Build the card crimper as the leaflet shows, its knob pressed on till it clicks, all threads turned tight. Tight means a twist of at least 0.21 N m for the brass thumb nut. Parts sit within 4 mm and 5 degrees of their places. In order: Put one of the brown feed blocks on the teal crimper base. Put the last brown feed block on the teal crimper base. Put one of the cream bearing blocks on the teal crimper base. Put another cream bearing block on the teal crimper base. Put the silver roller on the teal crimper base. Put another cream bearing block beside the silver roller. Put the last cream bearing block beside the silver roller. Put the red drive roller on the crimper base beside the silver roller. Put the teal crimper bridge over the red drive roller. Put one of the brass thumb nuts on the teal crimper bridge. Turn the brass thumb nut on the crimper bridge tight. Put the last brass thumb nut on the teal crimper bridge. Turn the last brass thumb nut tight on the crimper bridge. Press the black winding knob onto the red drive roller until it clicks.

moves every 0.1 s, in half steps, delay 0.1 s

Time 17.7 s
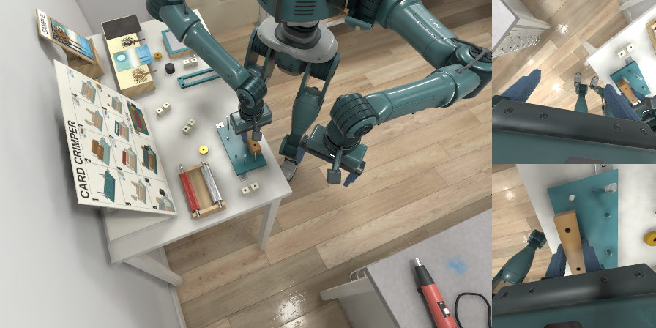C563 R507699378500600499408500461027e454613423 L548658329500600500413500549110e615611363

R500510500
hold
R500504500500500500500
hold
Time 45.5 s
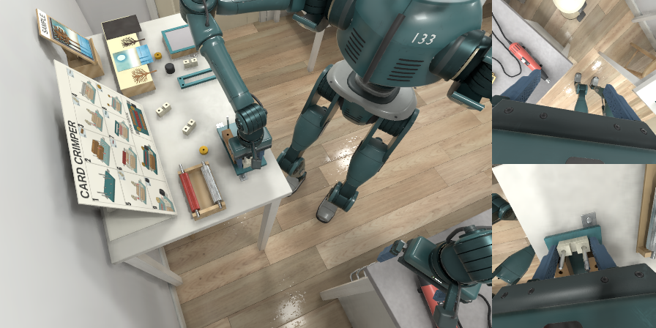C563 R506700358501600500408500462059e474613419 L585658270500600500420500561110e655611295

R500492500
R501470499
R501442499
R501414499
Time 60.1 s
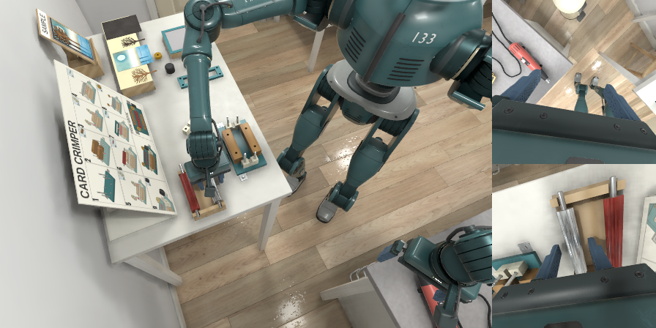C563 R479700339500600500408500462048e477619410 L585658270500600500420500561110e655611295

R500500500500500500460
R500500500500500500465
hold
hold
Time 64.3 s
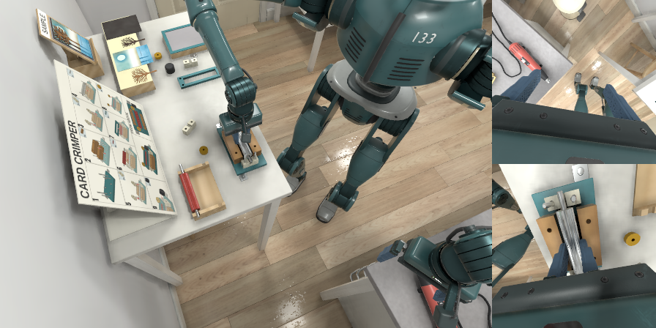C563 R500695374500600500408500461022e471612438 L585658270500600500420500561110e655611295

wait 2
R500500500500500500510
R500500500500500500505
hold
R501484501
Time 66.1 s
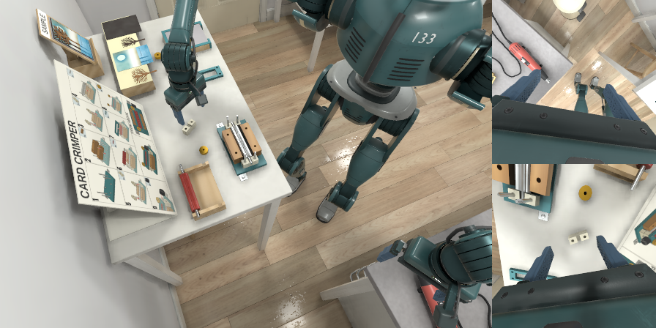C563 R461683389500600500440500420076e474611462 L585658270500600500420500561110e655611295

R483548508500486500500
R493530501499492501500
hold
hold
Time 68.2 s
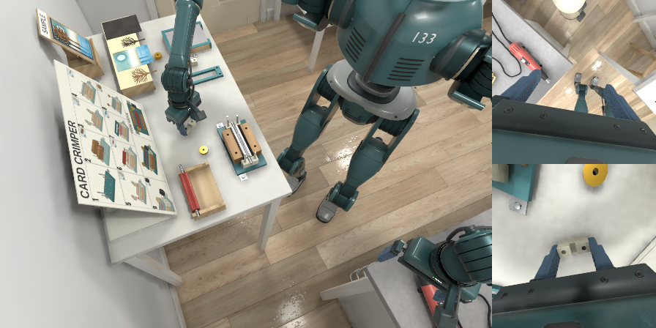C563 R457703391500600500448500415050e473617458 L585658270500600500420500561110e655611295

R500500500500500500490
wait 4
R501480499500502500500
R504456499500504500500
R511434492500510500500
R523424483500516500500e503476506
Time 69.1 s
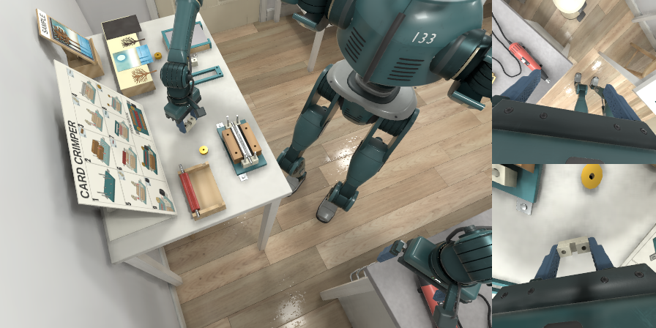C563 R458697391500600499446499416050e473616459 L585658270500600500420500561110e655611295

R544422468500522500500e500472494
R564430457501528499500e496474479
R580442445501532499500e492476457
R587456438500532500500e491476445
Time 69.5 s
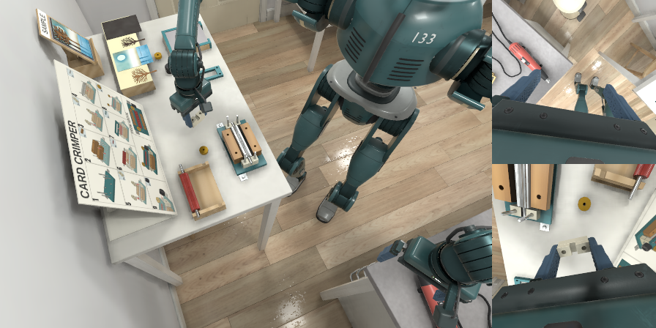C563 R468682383500600500432500427050e473611458 L585658270500600500420500561110e655611295

R592472437500532500500e493476432
R593480435499534499500e496476424
R593486435499532499500
R592492437499530499500
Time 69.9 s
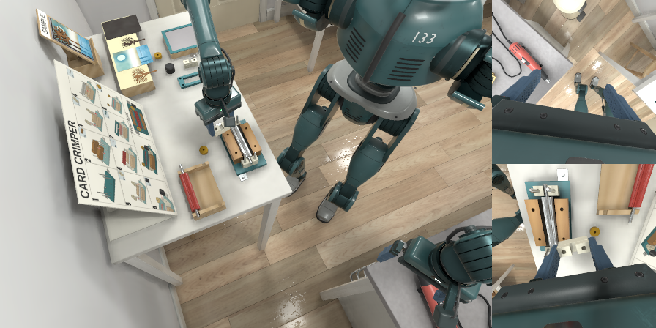C563 R488676370499600500416499445050e472606445 L585658270500600500420500561110e655611295

R583498445501524499500
R567502455500518500500
R546512470499512499500
R527520482499508499500
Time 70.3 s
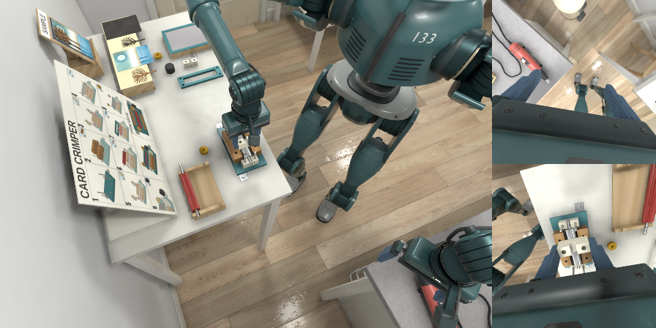C563 R504676360499600500409499459050e473603427 L585658270500600500420500561110e655611295

R511518492
R503512497500502500500
hold
hold
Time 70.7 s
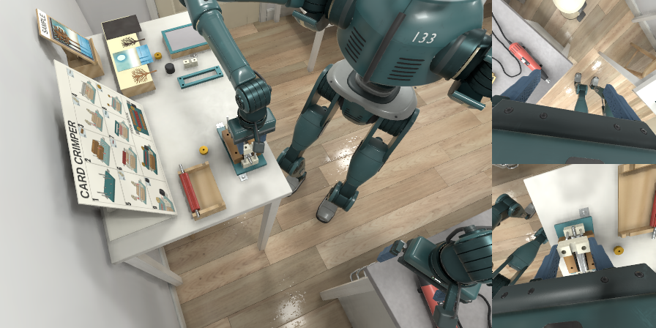C563 R507679358500600500407500462050e473605423 L585658270500600500420500561110e655611295

hold
R500502500
R500506500
R499508501
R499508501e501496499
R499508501
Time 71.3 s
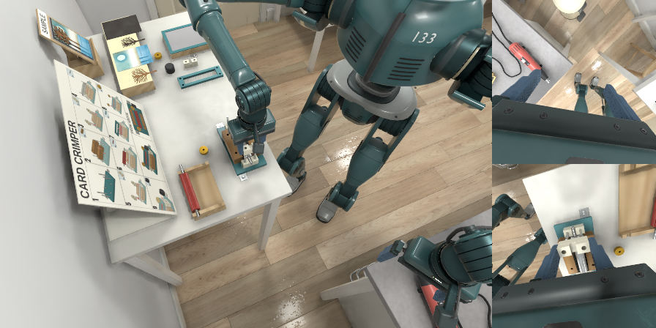C563 R507680358500600500408500462050e473605423 L585658270500600500420500561110e655611295

R500506500
R500508500
R500510500
R500510500
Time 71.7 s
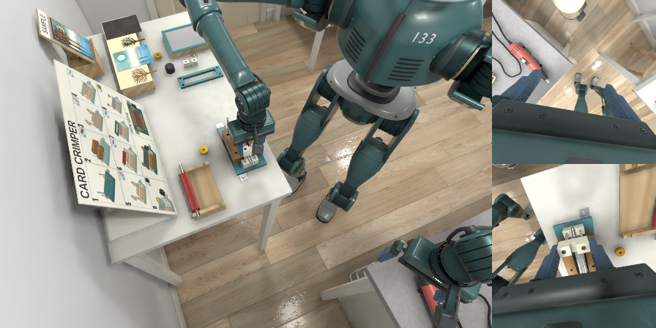C563 R506682358500600500408500462050e474605423 L585658270500600500420500561110e655611295

R500510500
R500510500
R500510500
R501510501
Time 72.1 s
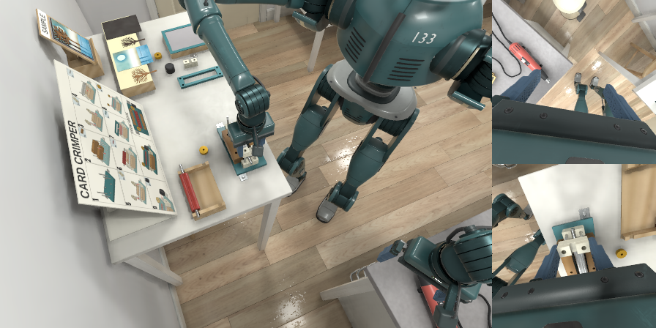C563 R506684358500600500407500462050e473606422 L585658270500600500420500561110e655611295

R501512501
R500510500
R499510499
R500510500
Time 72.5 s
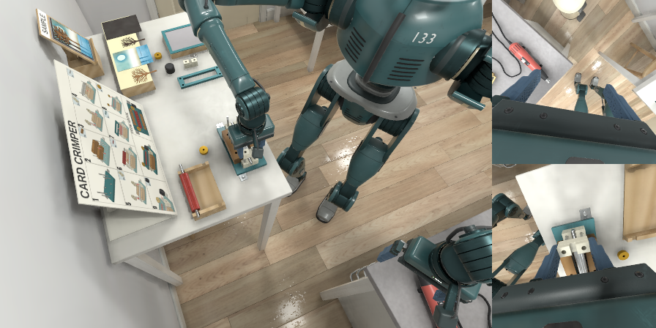C563 R506686358500600500407500462050e473607422 L585658270500600500420500561110e655611295

R500510500
R500510500
R501512499
R501512499
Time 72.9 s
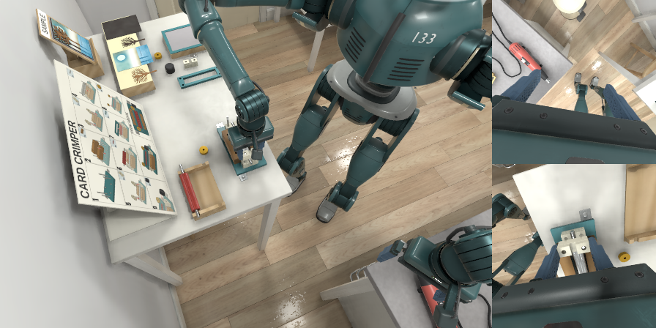C563 R506688358500600500407500462050e473609422 L585658270500600500420500561110e655611295

R500510500
R500510500
R500510500
R500510500
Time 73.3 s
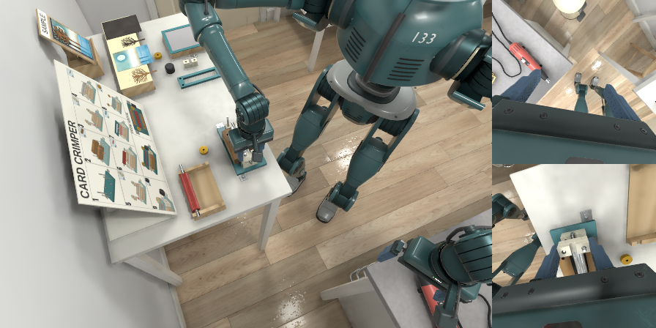C563 R506691358500600500407500462050e473610421 L585658270500600500420500561110e655611295

R500510500
R500510500
R500510500
R500510500
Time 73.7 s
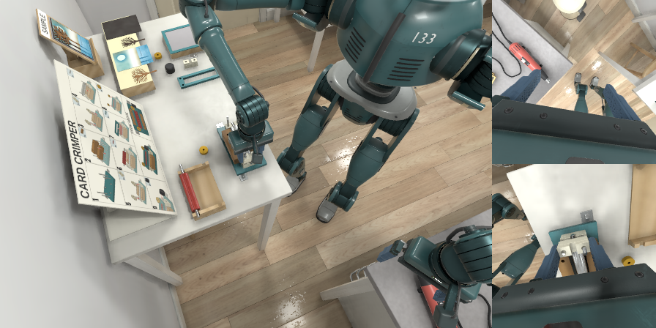C563 R507693358500600500408500462050e473611420 L585658270500600500420500561110e655611295

R500510500
R500508500
hold
hold
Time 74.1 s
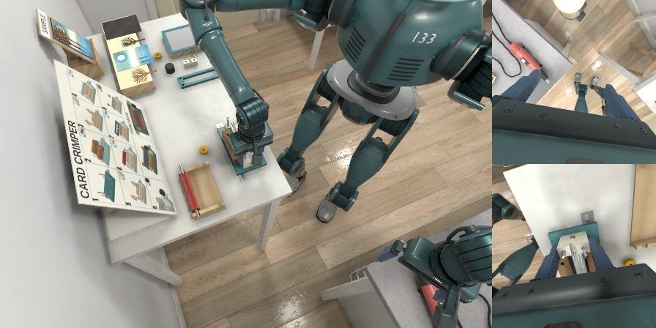C563 R507695358500600500407500462050e473612420 L585658270500600500420500561110e655611295

R500500500
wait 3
R500500500500500500511
hold
hold
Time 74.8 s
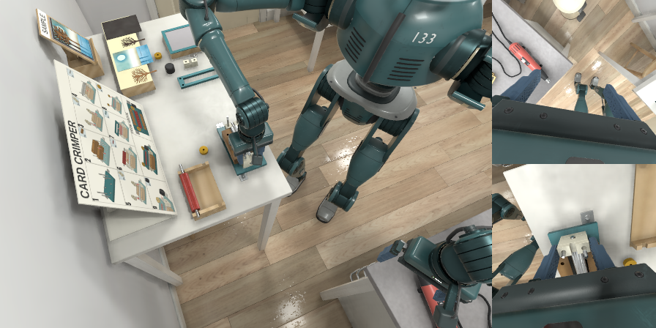C563 R507695358500600500408500462057e473612420 L585658270500600500420500561110e655611295

hold
R500492500
R500470500
R499444504
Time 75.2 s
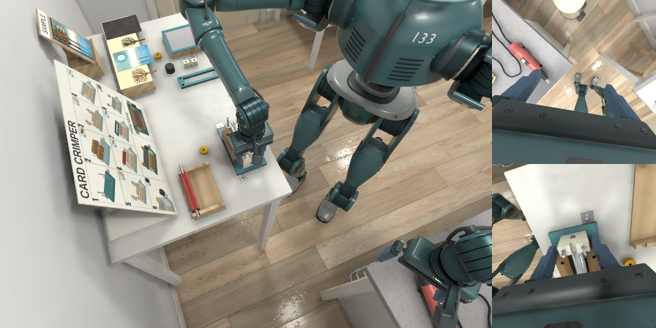C563 R507693358500600500408500462061e473612420 L585658270500600500420500561110e655611295

R494422511
R485420531
R465442567500502500500
R450468598
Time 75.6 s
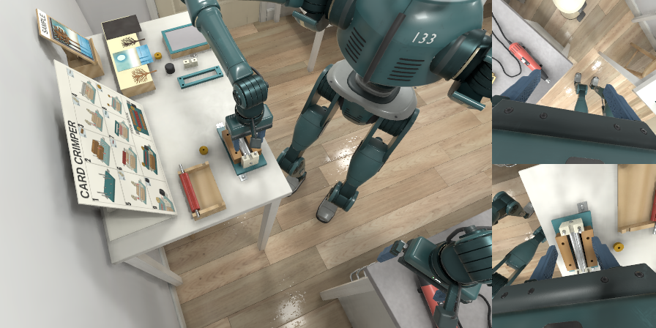C563 R504678363500600500407500462061e473606427 L585658270500600500420500561110e655611295

R443490613500502500500e502510634
R441498615501502499500
R443502613501504499500
R443502616
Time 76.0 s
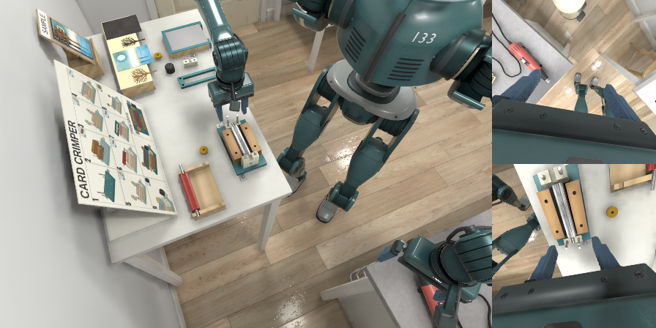C563 R492675386500600499407500464061e473607455 L585658270500600500420500561110e655611295

R441502618501502501500
R441502615501502501500
R441502615503504500500
R440502616e576556588
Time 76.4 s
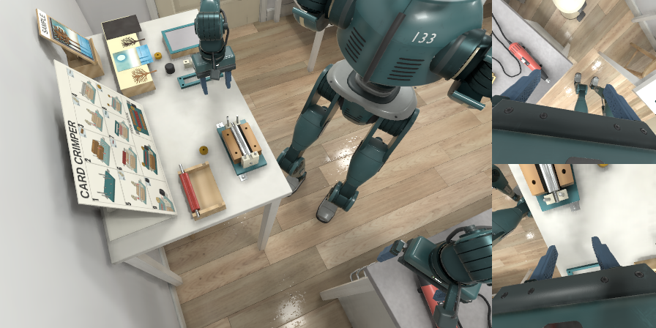C563 R480675410500600499406500466061e483618483 L585658270500600500420500561110e655611295

R440502616503504500500
R441504615
R440508616
R440516616501502501500e562528538
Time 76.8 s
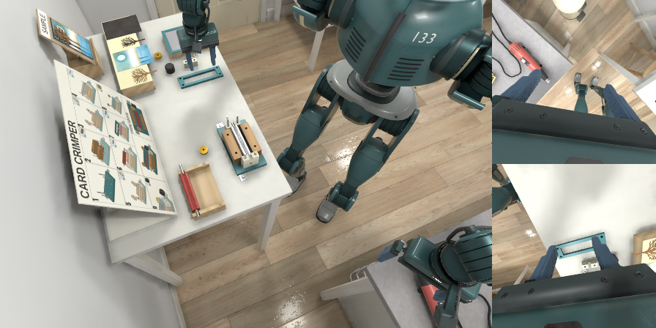C563 R467676434500600499405500468061e499628500 L585658270500600500420500561110e655611295

R441528615501504501500e552524528
R449540602e539514521
R459554581504502501500e524504513
R471560556e515506507
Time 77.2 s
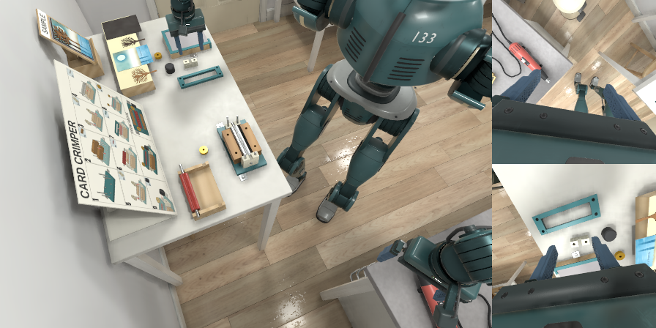C563 R456682456500600499405500469061e511633507 L585658270500600500420500561110e655611295

R484554532
R493538513
R497520503
hold
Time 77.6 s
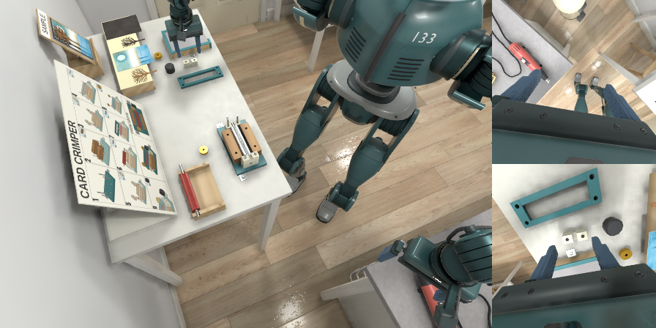C563 R452692462500600500405500470061e513634507 L585658270500600500420500561110e655611295

R500500500
hold
R500504500
R500518500
R499532501
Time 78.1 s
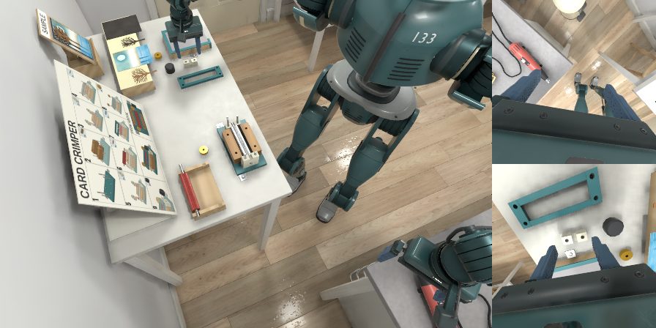C563 R452693462500600500405500470061e513633507 L585658270500600500420500561110e655611295

R497542500
R497542500e493504496
R500534500e497508497
R500520500
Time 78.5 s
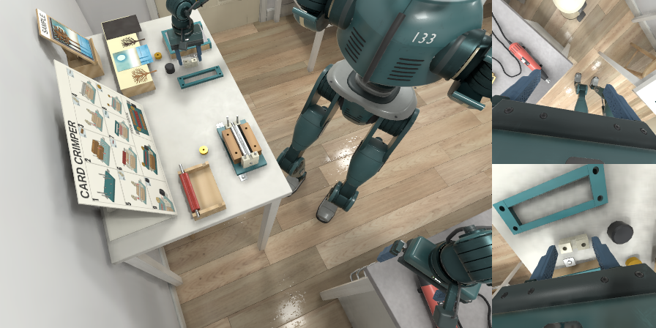C563 R452702462500600500405500470061e511633507 L585658270500600500420500561110e655611295

R500510500
hold
hold
R500498500500500500460
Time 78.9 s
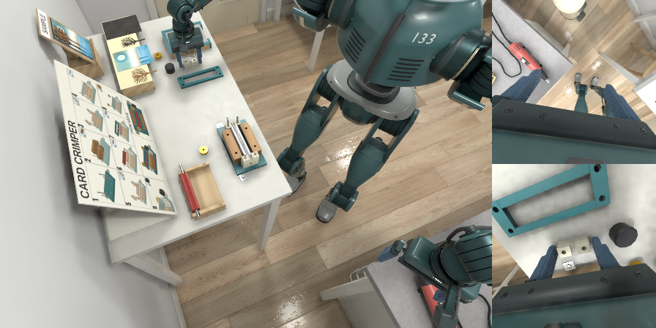C563 R452703462500600500405500470061e511634507 L585658270500600500420500561110e655611295

R500500500500500500460
R501500499500500500460
R501500499500500500490
R500500500500500500490
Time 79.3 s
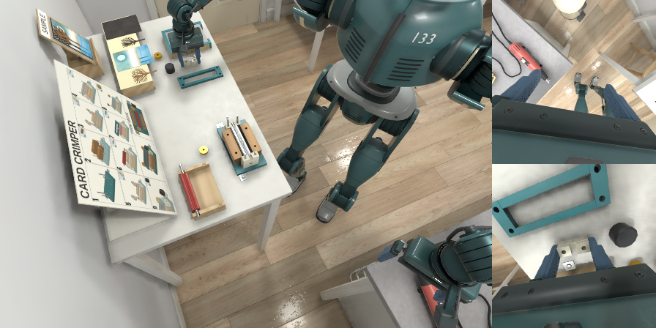C563 R452703461500600500405500470050e511634507 L585658270500600500420500561110e655611295

R500500500500500500490
hold
R500500500
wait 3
R500478500
R501452496
R510428482e506500503
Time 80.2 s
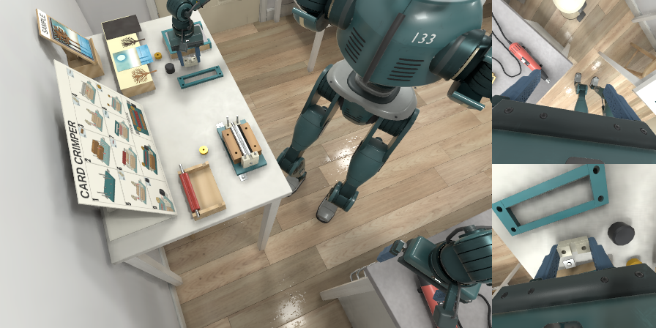C563 R452700461499600500405500470050e511634507 L585658270500600500420500561110e655611295

R519418465500498500500e499502499
R534418440e489498494
R545430417501496499500e472488488
R556446402e458482479
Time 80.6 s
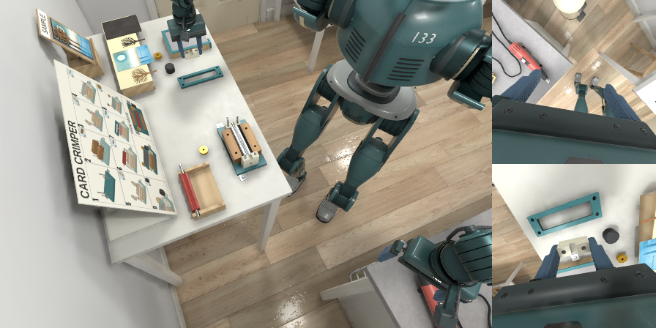C563 R458684452499600500405499469050e511633507 L585658270500600500420500561110e655611295

R559464394499496499500e450482471
R560476392e441476459
R560484389499496499500e433468453
R563490387499496499500
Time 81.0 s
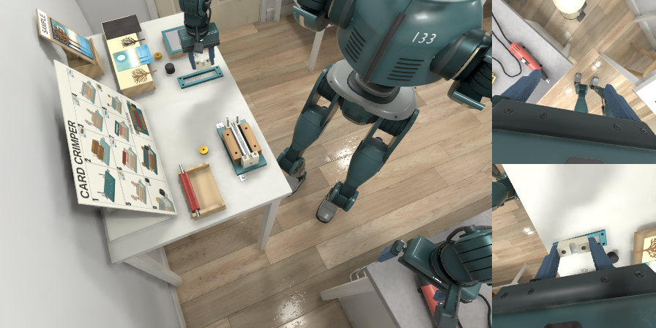C563 R470676430499600501406499466050e501629501 L585658270500600500420500561110e655611295

R563494387499496499500
R563498389499496499500
R561500391
R557502401499498499500
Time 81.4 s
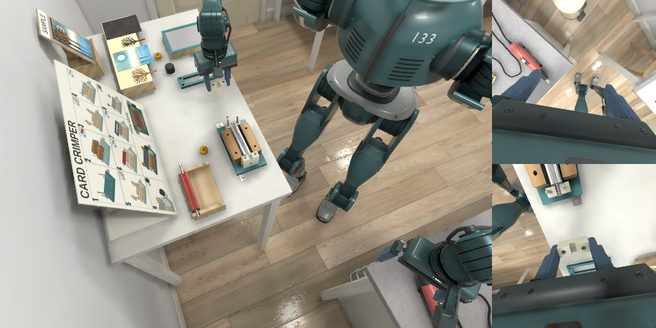C563 R484675407499600501407500463050e485619485 L585658270500600500420500561110e655611295

R547504416e458454404
R532514441
R518520464497498500500
R509520483
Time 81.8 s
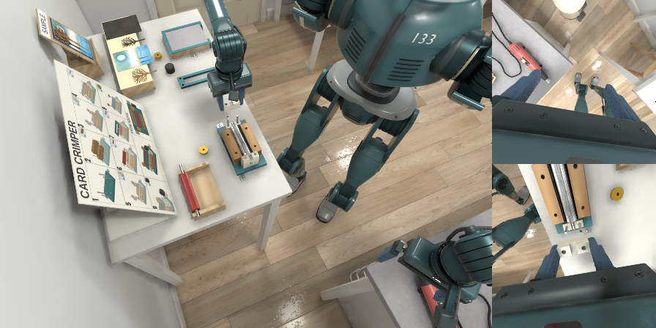C563 R493677392500600501407500463050e475610465 L585658270500600500420500561110e655611295

R502512493
hold
R499502501
hold
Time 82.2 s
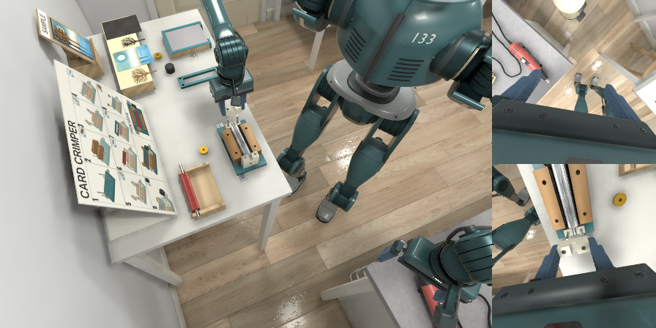C563 R493679390500600500408500462050e474610462 L585658270500600500420500561110e655611295

hold
hold
R500504500
R499508499
R497510500
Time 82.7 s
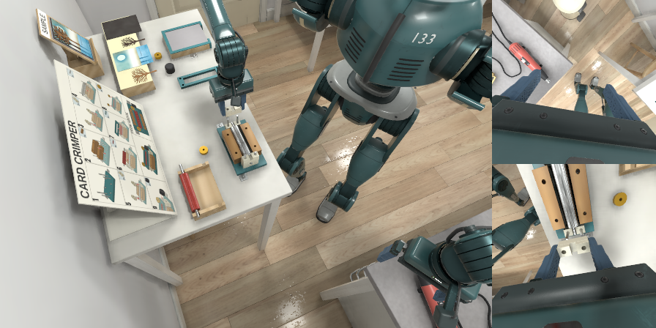C563 R493680391500600500408500462050e474610462 L585658270500600500420500561110e655611295

R497510500
R500510500
R500510500
R500510500
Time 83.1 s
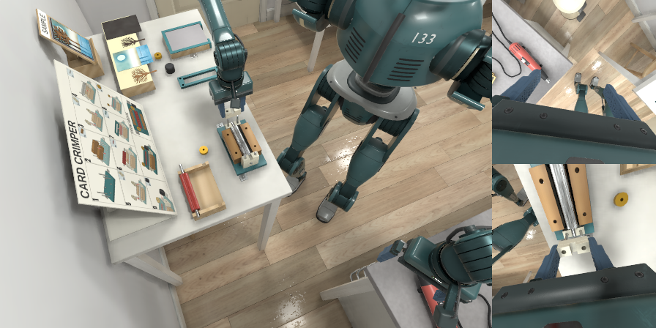C563 R493682391500600500408500462050e474610462 L585658270500600500420500561110e655611295

R500512500
R500512500
R500510500
R500510500
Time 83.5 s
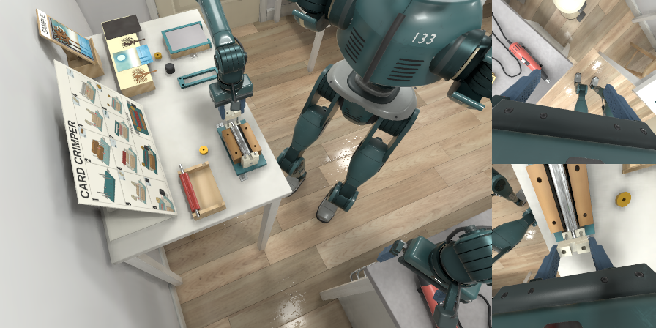C563 R493684391500600500408500462050e474611461 L585658270500600500420500561110e655611295

R500510500
R500510500
R500510500
R500510500
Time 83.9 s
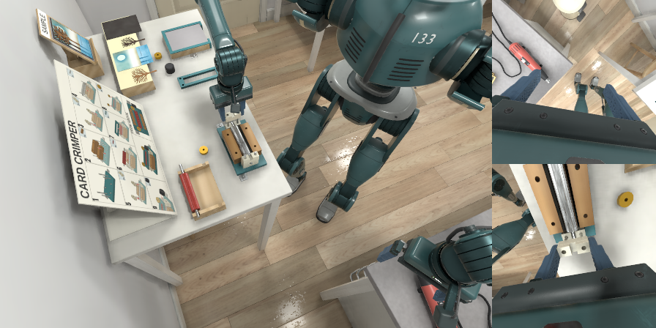C563 R493687391500600500408500462050e474612461 L585658270500600500420500561110e655611295

R500510500
R500510500
R500510500
R500510500
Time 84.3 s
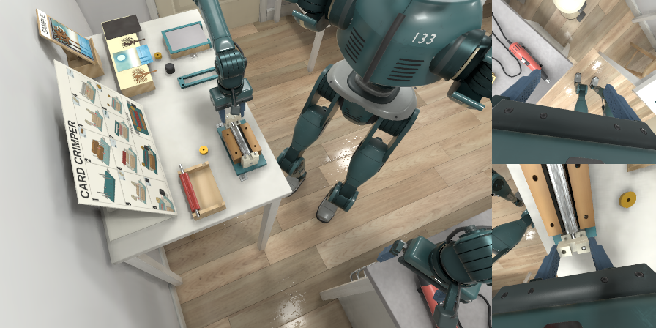C563 R493689391500600500408500462050e473612460 L585658270500600500420500561110e655611295

R499510501
R499510501
R500510503
R501512501
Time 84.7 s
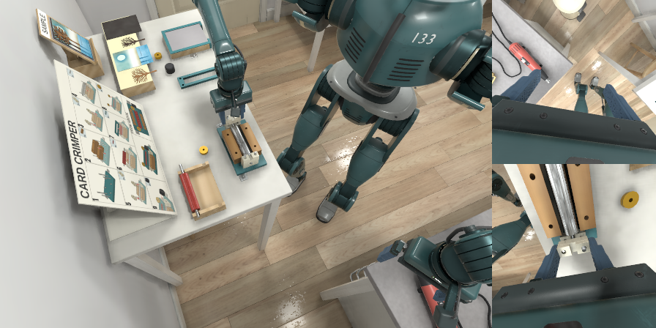C563 R493691391500600500408500462050e473613460 L585658270500600500420500561110e655611295

R500512503
R499512501
R499510501
R500510503
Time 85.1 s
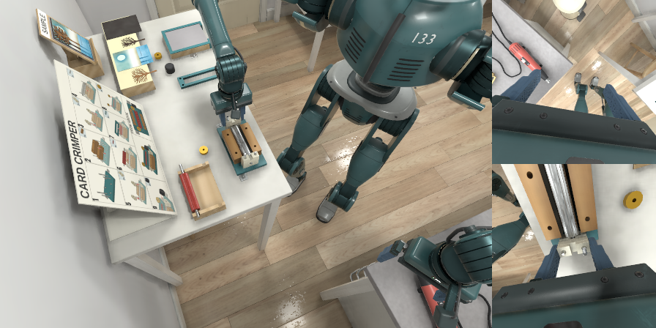C563 R493693391500600500408500462050e473613459 L585658270500600500420500561110e655611295

R500510503
R500508503
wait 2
R500500500
hold
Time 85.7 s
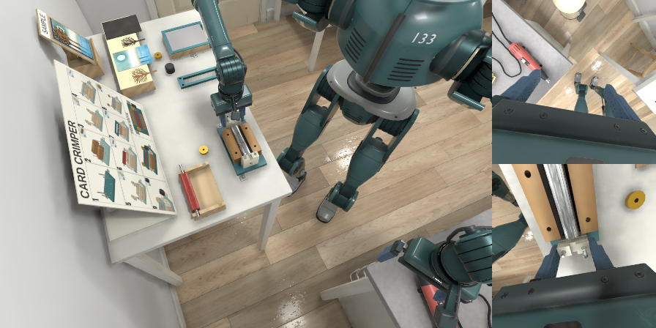C563 R493694391500600500408500462050e473614459 L585658270500600500420500561110e655611295

hold
hold
R500500500500500500511
hold
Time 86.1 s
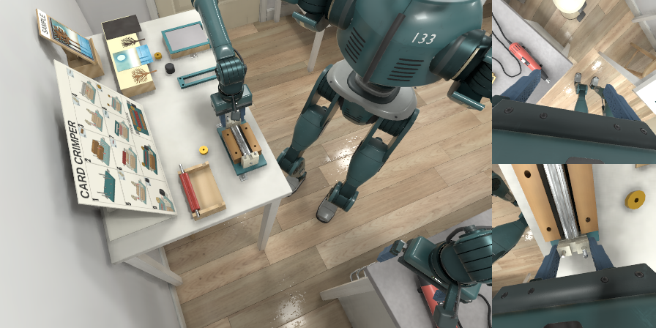C563 R493694391500600500408500462051e473614459 L585658270500600500420500561110e655611295

hold
hold
R500492500
R500470500
R499444496
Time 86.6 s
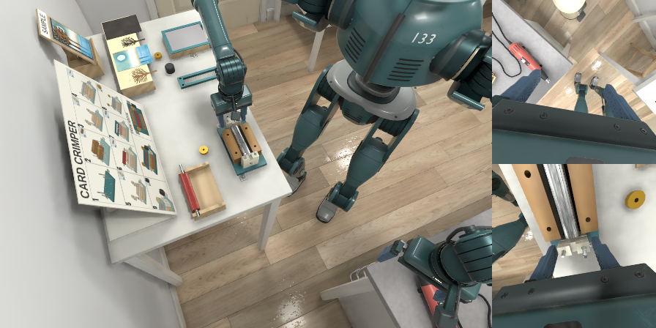C563 R493694391500600500408500462061e473614459 L585658270500600500420500561110e655611295

R493420487
R482418464500500500487
R462442429500498500500e491464439
R447470399
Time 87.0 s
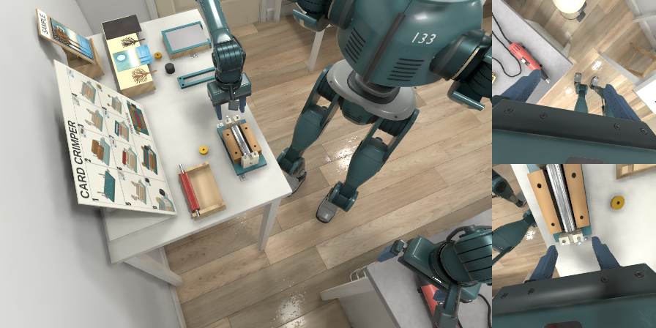C563 R491679387500600500408500462059e473610459 L585658270500600500420500561110e655611295

R440490386
R440500386
R439504384
R440512386499498501500
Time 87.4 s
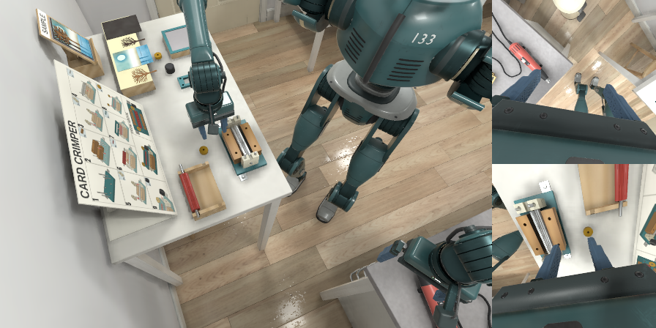C563 R479675365500600500408500461048e472605438 L585658270500600500420500561110e655611295

R440524389e519516387
R444538399
R456552420
R469562444
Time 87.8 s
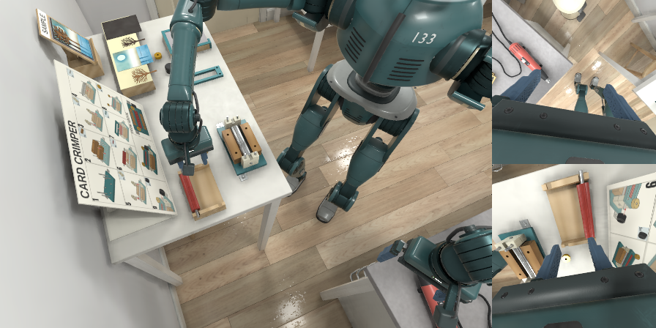C563 R468680341500600500408501460048e475609414 L585658270500600500420500561110e655611295

R482558470499498501500
R492542489
R496522499
hold
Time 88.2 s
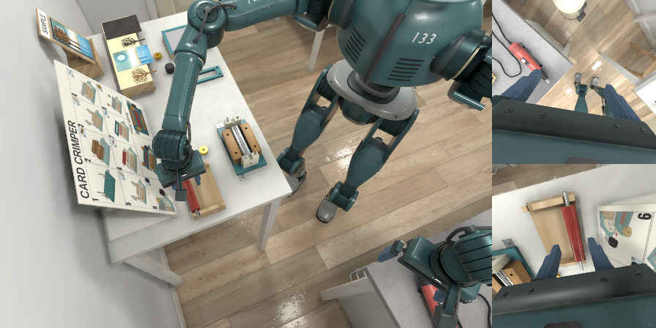C563 R464691333501600500409501460048e479617404 L585658270500600500420500561110e655611295

hold
hold
R500514500500502500500
R500528500
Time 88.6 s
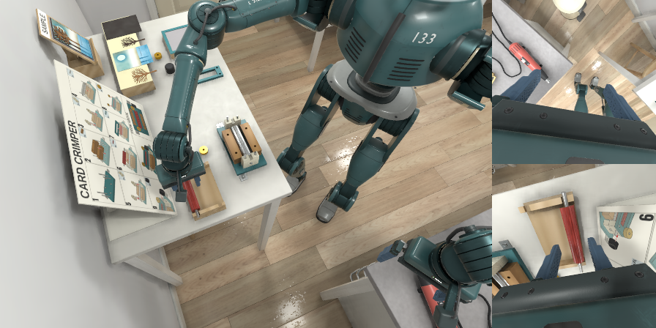C563 R463691333500600499408500460048e479617404 L585658270500600500420500561110e655611295

R500538500500504500500
R500538500
R500532500
R500522500
